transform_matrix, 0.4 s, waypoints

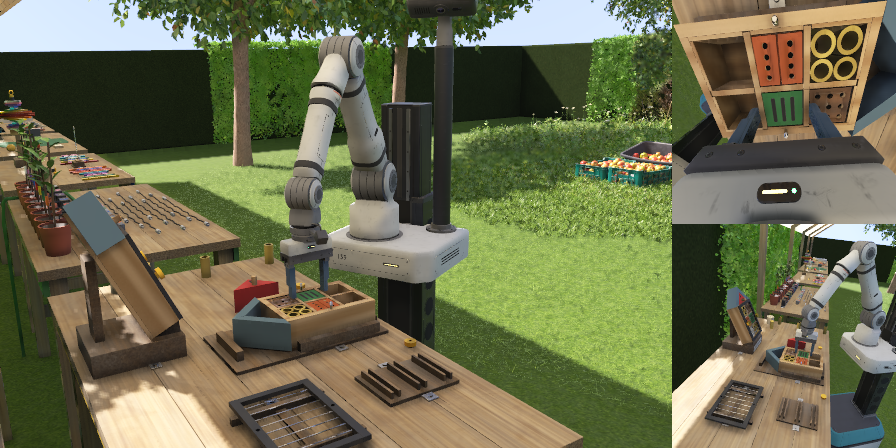R 499 75 92, -1 1 -100, 90 -44 -1, 71. Base. Camera 1599 877 594, -81 -53 -25, -54 84 -2
matrix: 0.442 0.897 -0.009 0.499 0.897 -0.442 0.008 0.075 0.003 -0.012 -1.000 0.092; gripper: 0.071
base: 0.000 0.000 0.000

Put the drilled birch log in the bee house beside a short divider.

matrix: 0.456 0.890 -0.008 0.505 0.890 -0.456 0.008 0.021 0.004 -0.011 -1.000 0.120; gripper: 0.074
base: 0.000 0.000 -0.001
